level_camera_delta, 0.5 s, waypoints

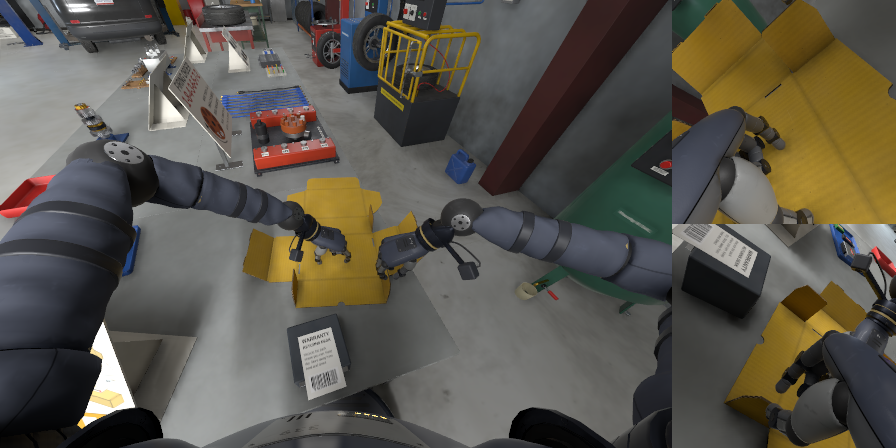R 137 510 273, 0 100 0, -100 0 -5, 4, tips 16 33 123, 16 60 124, 6 43 73, -10 40 65, -21 39 59. L -8 597 372, 1 100 1, -100 1 -5, 45, tips 16 -5 124, 16 -86 125, 6 -44 73, -10 -41 64, -22 -39 58. Base. Head 0 49. Camera 1414, 0 75 66, 100 0 0

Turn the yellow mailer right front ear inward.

R501530502500500500505t499497501i499504501m500500501r500500501l500500501 L496517499499500500499t500498501i500499501m500500499r500500499l500500500 B500500500
